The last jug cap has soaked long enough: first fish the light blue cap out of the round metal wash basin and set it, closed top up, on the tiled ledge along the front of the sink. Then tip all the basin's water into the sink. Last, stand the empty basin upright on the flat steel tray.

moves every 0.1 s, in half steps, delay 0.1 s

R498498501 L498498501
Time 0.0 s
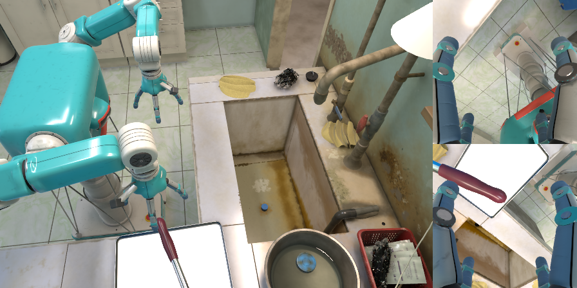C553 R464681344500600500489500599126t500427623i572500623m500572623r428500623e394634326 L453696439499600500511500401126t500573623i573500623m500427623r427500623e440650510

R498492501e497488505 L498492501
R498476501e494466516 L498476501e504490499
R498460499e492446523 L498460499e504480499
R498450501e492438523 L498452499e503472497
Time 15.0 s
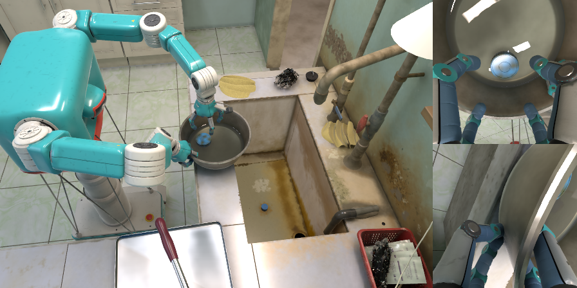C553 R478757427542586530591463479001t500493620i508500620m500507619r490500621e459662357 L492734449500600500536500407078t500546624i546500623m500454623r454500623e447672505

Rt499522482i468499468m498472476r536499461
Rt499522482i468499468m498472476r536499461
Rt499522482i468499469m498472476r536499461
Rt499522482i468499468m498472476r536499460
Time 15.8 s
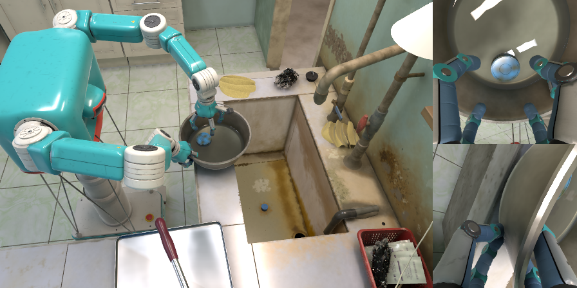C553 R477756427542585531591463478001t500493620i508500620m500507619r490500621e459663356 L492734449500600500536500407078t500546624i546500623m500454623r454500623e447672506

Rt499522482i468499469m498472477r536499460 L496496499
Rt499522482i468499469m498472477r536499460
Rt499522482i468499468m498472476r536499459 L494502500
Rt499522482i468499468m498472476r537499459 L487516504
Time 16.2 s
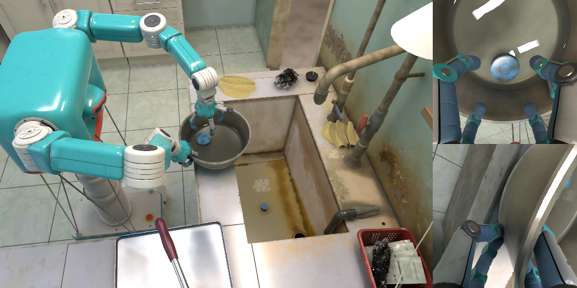C553 R477756427542585531590463478001t500493620i508500620m500507619r490500621e459662356 L492734449500600500536500407078t500546624i546500623m500454623r454500623e447672506

Rt499522482i468499468m498473476r537499459 L481532505
Rt499522482i468499469m498473477r537499459 L481546507499498498500
Rt499522482i468499469m498473477r537499459 L483556507
Rt499522482i468499469m498473477r537499459 L488562503
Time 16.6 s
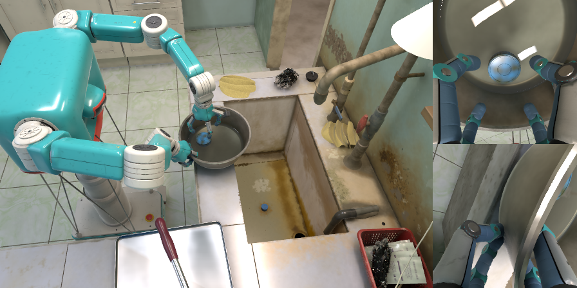C553 R477756427542585531590463478001t500493620i508500620m500507619r490500621e459662356 L489742450500600500537500407078t500546624i546500623m500454623r454500623e448677509

Rt499522482i468499469m497473477r537499459 L494562500
Rt499522482i468498468m497473477r537499458 L498550499
Rt499522482i468498468m497473477r537499458 L498538501
Rt499522482i468498468m497473477r537499458 L496526501
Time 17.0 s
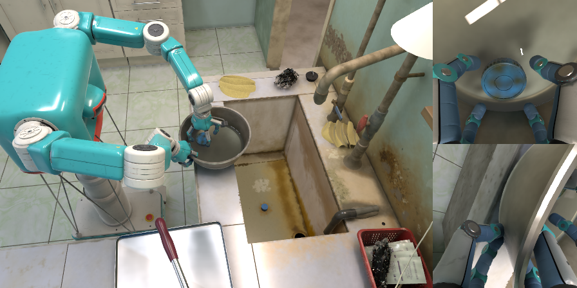C553 R477756427542585531591463478001t500493620i508500620m500507619r490500621e459662356 L488755450500600500537500407078t500546624i546500623m500454623r454500623e447683508

Rt499522482i468498469m497473478r537499458 L496518501
Rt499522482i468498469m497473478r537499458
Rt499522482i468498469m497473478r537499458
Rt499522482i468498469m497473478r537499458 L498496499t500498500i498500500m500502500r502500500
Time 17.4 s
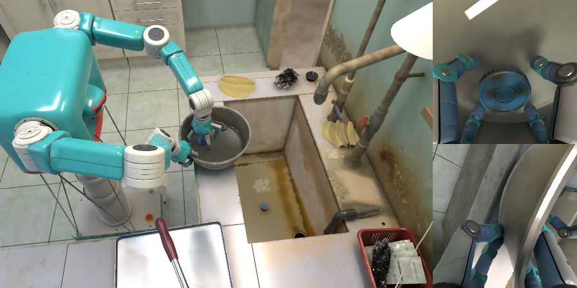C553 R477756427542585531591463478001t500493620i508500620m500507619r490500621e459662356 L488759450500600500537500407078t500546624i546500623m500454623r454500623e447685508

Rt499522482i468498469m497473478r537499457 Lt500489500i489500500m500511500r511500500
Rt499522482i468498469m497473478r537499457 Lt500488500i488500500m500512500r512500500
Rt499522482i468498469m497473478r537499457 Lt500488500i488500500m500512500r512500500
Rt499522482i468498469m497473478r537499457 Lt500497499i496500499m500504499r504500499
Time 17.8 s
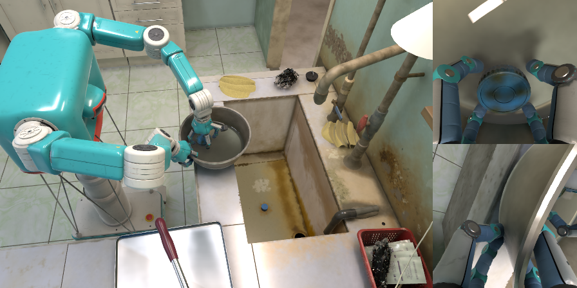C553 R477756427542585531590463478001t500493620i508500620m500507619r490500621e459662356 L488759450500600500537500407060t500537624i537500624m500463624r463500624e447685508

Rt499522482i468498469m497473478r537499457 Lt500491498i488500497m500512497r512500497
Rt499522482i468498469m497473478r537499457 Lt500485495i479500493m500522493r521500493
Rt499522482i468498469m497474478r537499457 Lt500481494i474500491m500527491r526500491
Rt499522482i468498469m497474478r537499456 Lm500526491
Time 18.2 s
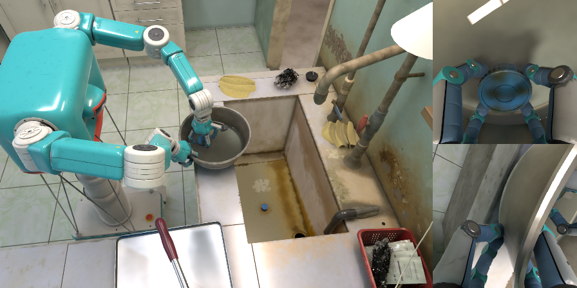C553 R477756427542585531591463478001t500493620i508500620m500507619r490500621e459662356 L488759450500600500537500407055t500534623i534500623m500466623r466500623e447685508

Rt499522482i468498469m497474478r537499456
Rt499522482i468498469m497474479r537499456
Rt499522482i468498469m497474479r537499456
Rt499522482i468498469m497474479r537499456
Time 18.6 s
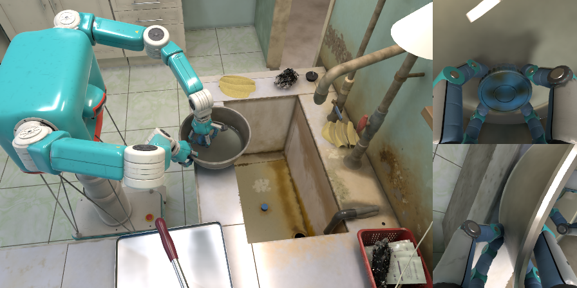C553 R477756427542585531591463478001t500493620i508500620m500507619r490500621e459662356 L488759450500600500537500407054t500534623i534500623m500466623r466500623e447685508

Rt499522482i468498469m497474479r537499456 L498496501
Rt499522482i468498469m497474479r537499456 L498484501
Rt499522482i468498469m497474479r537499455 L498466501
Rt499522482i468498469m497474479r537499455 L498446499
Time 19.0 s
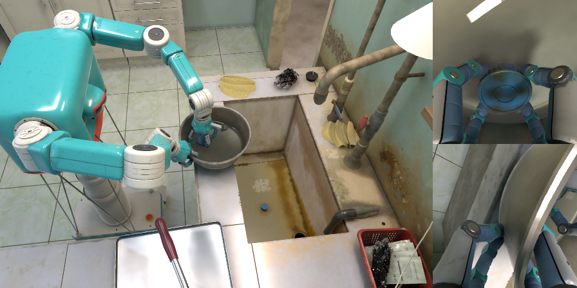C553 R477756427542585531591463478001t500493620i508500620m500507619r490500621e459663356 L488757450500600500537500407054t500534623i534500623m500466623r466500623e447683508

Rt499522482i468498469m497474479r537499455 L498432499
Rt499522482i468498469m497474479r537499455 L498424501
Rt499522482i468498469m497474479r537499455 L499420502
R507492494503502495500t499522483i469498470m497474480r537499455 L502426514
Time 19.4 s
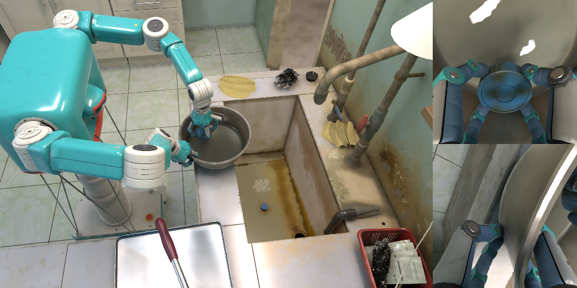C553 R477756427542585531590463478001t500493620i508500620m500507619r490500621e459663356 L488743450501600500537500407054t500534623i534500623m500466623r466500623e448675510

R519492486503506495500t499522483i469498470m496474480r537499455 L508438529
R535490478503510495500t499522483i469498470m496474480r537499454 L514462544
R548490470503512495500t499522483i469498470m496474480r537499455 L520488555
R554490464503514497500t499522482i469498470m496474480r537499455 L517516553
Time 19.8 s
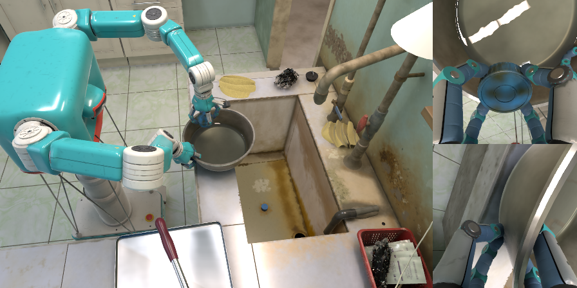C553 R483756424544585529589463474001t500493620i508500620m500507620r490500621e458661354 L491733457500600500536500407054t500534623i534500623m500466623r466500623e448670517

R558490463503514497500t499522483i469498470m496474480r537499455 L514538542
R560490462503514495500t499522483i469498470m496474480r537499455 L508556529
R564488461503516495500t499522482i469498470m496475480r537498454e496486501 L507566523
R564484463505516495500t499522482i469498469m496475479r537498454e496486501 L502576516
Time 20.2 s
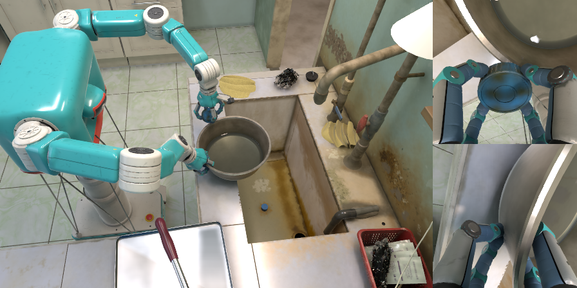C553 R496756415546586523586463465001t500493620i508500620m500507620r490500621e457658353 L494742466500600500537499407054t500533623i534500623m500466623r466500623e448677521

R557488465505514495500t499522482i468498469m496475479r537498454e499502496 L501576510502500499500
R546490470505510495500t499522482i468498469m496475479r537498454e500508494 L499570504
R531490479503508495500t499522482i468498469m496475479r537498454e501510496 L499564502
R516490489t499522483i468498469m496475480r537498454e501512496 L497550503
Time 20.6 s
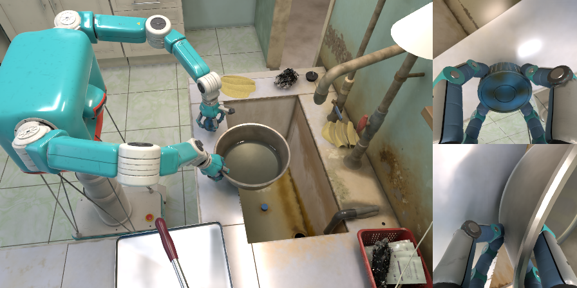C553 R508755408548586520583464457001t500493620i508500620m500507620r490500621e457657354 L495758467500600500537500407054t500533623i534500623m500466623r466500623e447686519

Rt499522483i468498469m496475480r537498454e499512490 L498532501
Rt499522483i468498469m496475480r537498454e500510492 L498514499
R496492499502500493500t499522483i468498470m496475480r537498454e500512494
R498492501t499522482i468498469m496475480r537498454e501510496
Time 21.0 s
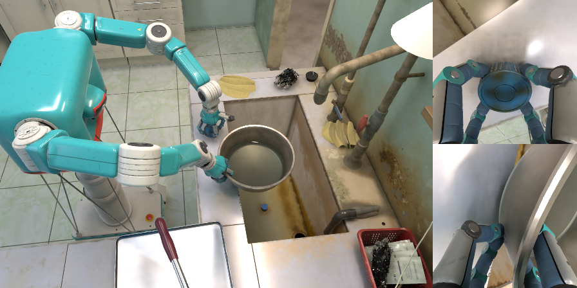C553 R510755407548586519582464456001t500493620i508500620m500507620r490500621e457657354 L495765467500600500537500407054t500533623i534500623m500466623r466500623e447689518

Rt499522483i468498469m496475480r537498454e500510494 L498496501
Rt499522483i468498469m496475480r537498454e499512490
Rt499522483i468498469m496475480r537498454e500510492
Rt499522482i468498469m496475480r537498453e500508494
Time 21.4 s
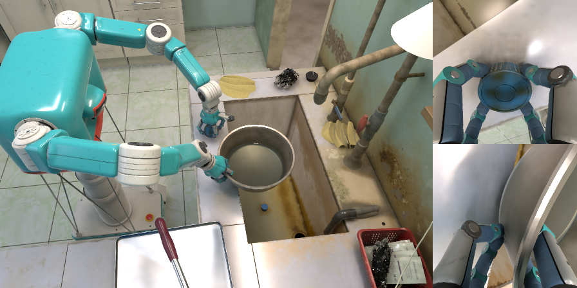C553 R510755408548585519582463456001t500493620i508500620m500507620r490500621e457657354 L495765468500600500537500407054t500533623i534500623m500466623r466500623e447689518

Rt499522482i468498469m496475480r537498453e498504494
Rt499522482i468498469m496475480r537498453e498504494
Rt499522483i468498469m496475480r537498453e499510490
Rt499522483i468498469m496475480r537498453e499510490
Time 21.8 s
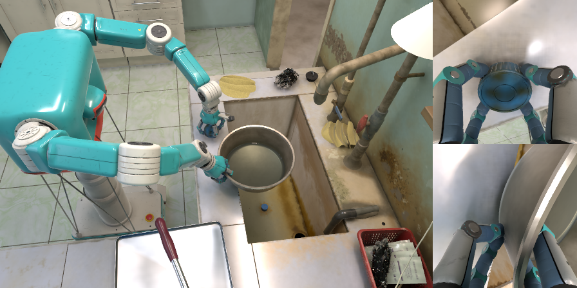C553 R510755408548585519582463456001t500493620i508500620m500507620r490500621e457657354 L495765468500600500537500407054t500533623i534500623m500466623r466500623e447689518

R499492498500500494500t499522482i468498469m496475480r537498453e500510492
Rt499522483i468498469m496475481r537498453e500510494
Rt499522483i468498469m496475481r537498453e499510490 L498500501
Rt499522483i468498469m496475481r537498453e499510490 L498504501
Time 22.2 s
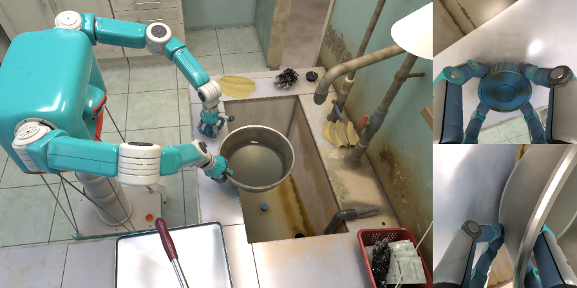C553 R510755408549585518582463456001t500493620i508500620m500507620r490500621e457657354 L495765468500600500537500407054t500533623i534500623m500466623r466500623e447689518

Rt499522483i468498469m496475480r537498453e498506492 L498506501
Rt499522483i468498469m496475480r537498453e497506490 L498506499
Rt499522483i468498469m496475481r537498453e499510490 L496506499
Rt499522483i468498469m496475481r537498453e500508492 L498506501
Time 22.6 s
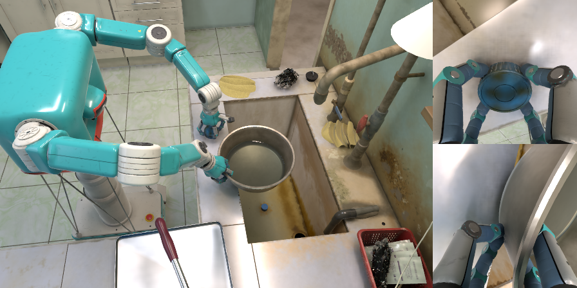C553 R510755408549585518582463456001t500493620i508500620m500507620r490500621e457657354 L495767468500600500537500407054t500533623i534500623m500466623r466500623e447690517

Rt499522483i468498469m496475481r537498453e500510492 L498508501
Rt499522483i468498469m496475481r537498453 L498496501
R498492501t498522483i468498469m496475481r537498453
Rt498522483i468498469m496475481r537498453
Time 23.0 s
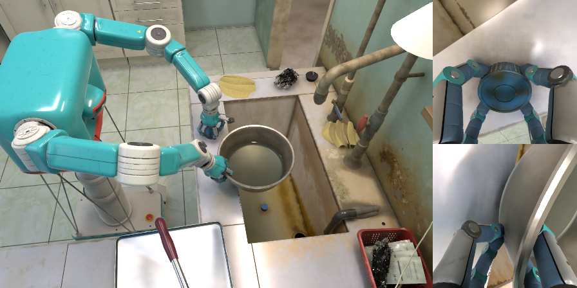C553 R510755408549585518582463456001t500493620i508500620m500507620r490500621e457657354 L495768468500600500537500407054t500533623i534500623m500466623r466500623e446691517

Rt498522483i468498469m496475481r537498453
Rt498522483i468498469m495475481r537498453
Rt498522483i468498469m495475481r537498452
Rt498522483i468498469m495475481r537498452 Lt500484495i477500492m500523492r523500492
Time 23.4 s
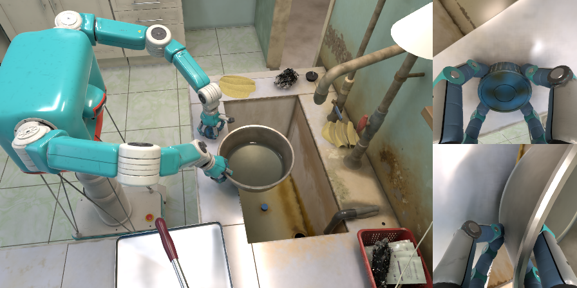C553 R510755408549585518582463456001t500493620i508500620m500507620r490500621e457657354 L495768468500600500537500407054t500533623i534500623m500466623r466500623e446691517

Rt498522483i468497469m495475481r537498452 Lt500493498i489500497m500511497r511500497
Rt498522483i468497469m495475481r537498452 Lt500501500i501500500m500499500r499500500
Rt498522483i468497469m495475481r537498452 Lt500502500i502500500m500498500r498500500
Rt498522483i468497469m495475481r537498452 Lt500503500i503500500m500497500r497500500
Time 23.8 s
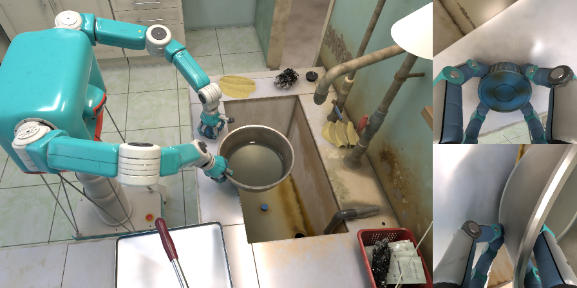C553 R510755408549585518582463456001t500493620i508500620m500507620r490500621e457657354 L495768468500600500537500407057t500535623i535500623m500465623r465500623e446691517

Rt498522483i469497469m495475481r537498452 Lt500504500i503500500m500497500r497500500
Rt498522483i469497469m495476481r537498452 Lt500505500i505500500m500495500r495500500
Rt498522483i469497469m495476481r537498452
Rt498522483i469497469m495476481r537498452 L496496499m500497500
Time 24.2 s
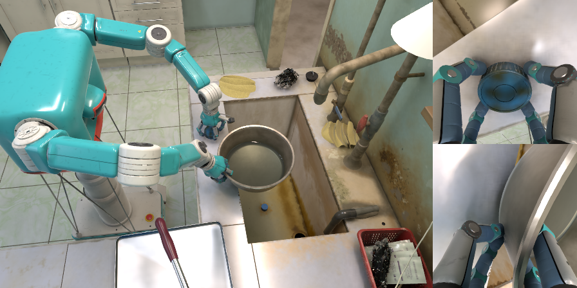C553 R510755408549585518582463456001t500493620i508500620m500507620r490500621e457657354 L495768468500600500537500407065t500539623i539500623m500461623r461500623e446691517

Rt498522483i469497469m495476481r537498452
Rt498521483i469497469m495476481r537498452 Lt500502500i502500500m500498500r498500500
Rt498521483i469497469m495476481r537498452 L498486501t500506500i506500500m500494500r494500500
Rt498521483i469497469m495476481r537498452 L498474501
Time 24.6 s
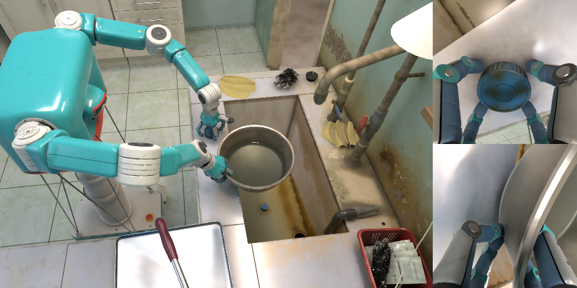C553 R510755408549585518582463456001t500493620i508500620m500507620r490500621e457657354 L495768468500600500537500407070t500541623i541500623m500458623r459500623e447690517

Rt498521483i469497469m495476481r537498452 L497458503
Rt498521483i469497469m495476481r537498452 L494444508
Rt498521483i469497469m495476481r537498452 L490432522
Rt498521483i469497469m495476481r537498452 L483424536
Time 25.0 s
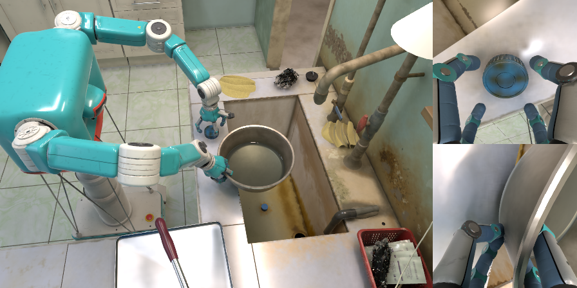C553 R510755408549585518582463456001t500493620i508500620m500507620r490500621e457657354 L494759469501600500537500407079t500546623i546500623m500454623r454500623e447683523

Rt498521483i469497469m495476481r537498452 L477418552
Rt498521483i469497469m495476481r537498452 L472416562
Rt498521483i469497469m495476481r537498452 L472422564
Rt498521483i469497469m495476481r537498452 L475430557
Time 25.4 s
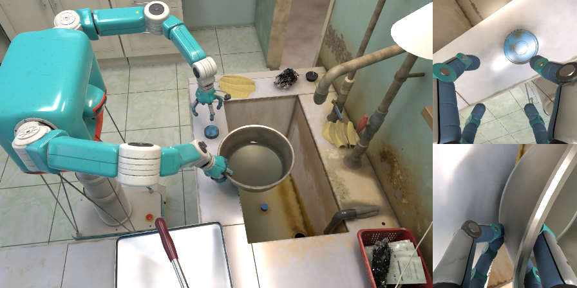C553 R510755408549585518582463456001t500493620i508500620m500507620r490500621e457657354 L490742481501600500537500407080t500546623i546500623m500453623r454500623e445672539

Rt498521483i469497469m495476481r537498452 L478440548
Rt498521484i469497469m495476482r537498452 L481454537
Rt498521484i469497469m495476482r537498452 L487472520
Rt498521484i469497469m495476482r537498452 L494488508
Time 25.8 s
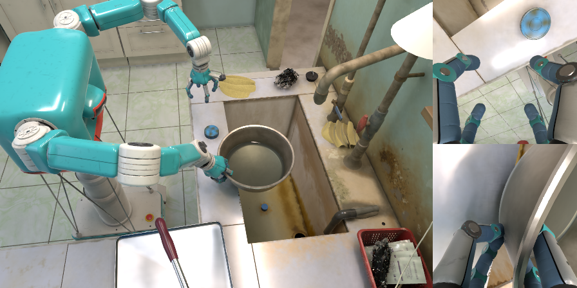C553 R510755408549585518582463456001t500493620i508500620m500507620r490500621e457657354 L486731490501600500537500407080t500546623i546500623m500453623r454500623e441666547

Rt498521484i469497469m495476482r537498452
Rt498521484i469497469m495476482r537498452
Rt498521484i469497469m495476482r537498452
Rt498521484i469497469m495476482r537498452
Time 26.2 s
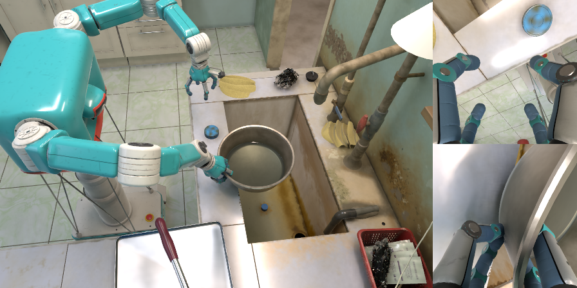C553 R510755408549585518582463456001t500493620i508500620m500507620r490500621e457657354 L486730491500600500537500407080t500546623i546500623m500453623r454500623e441666547

R501490498500500494500t498521484i469497469m495476482r537498452
R510490491498496492500t498521484i469497469m495476482r537498452
R518488482493492491500t498521484i469497469m495476482r537498452e500500500
R528486475487490489500t498521484i469497469m495476482r537498452e498502494
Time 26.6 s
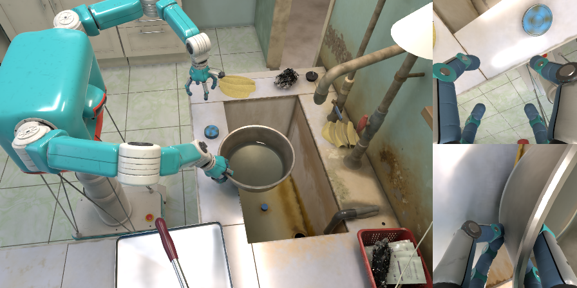C553 R511755406549585517582461458001t500493620i508500620m500507620r490500621e457656355 L486731491500600500537500407080t500546623i546500623m500453623r454500623e441666547

R537486469482488488500t498521484i469497469m495476482r537498452e499510490
R545484460480484487500t498521483i469497469m495476482r537498452e499510488
R550482455475482486500t498521483i469497469m495476482r537498452e501516489
R552480456475482486500t498521483i469497469m495476482r537498452e502516491
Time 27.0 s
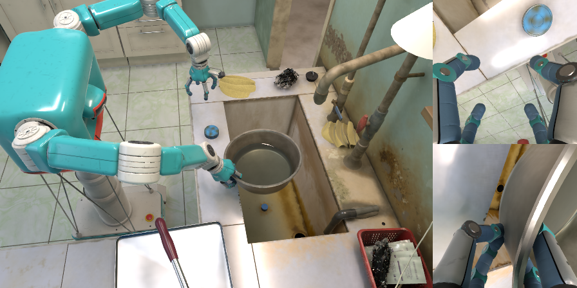C553 R520753398553585509583451475001t500493620i508500620m500507620r490500620e457657355 L486731490500600500537500407080t500546623i546500623m500453623r454500623e441666547

R553478458475482486500t500523480i467500467m500469467r534500467e502516493
R554474458473482487500e504512501
R554472458472482489500e505512503
R551472461474484489500e503516497
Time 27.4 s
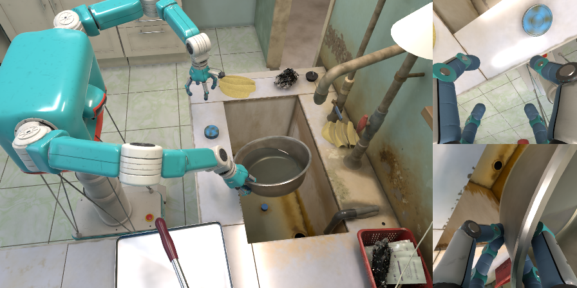C553 R532750389557582497582443498001t500493620i508500620m500507620r491500620e458659356 L486730490500600500537500407080t500546623i546500623m500453623r454500623e441666547

R546472466474486491500e505516503
R541470470474490491500e506508513
R535472476476492488500e507504519
R523474485478496488500e508502521
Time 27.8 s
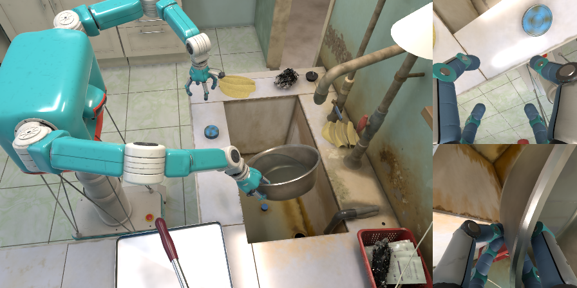C553 R542746381561578484579442520001t500492620i507500620m500507620r491500620e460661359 L486731491500600500537500407080t500546623i546500623m500453623r454500623e441667547

R513478494480500487500e506508515
R504482499480502487500e505512511
R499486502480504487500e507512519
R495484505482506487500e507506525
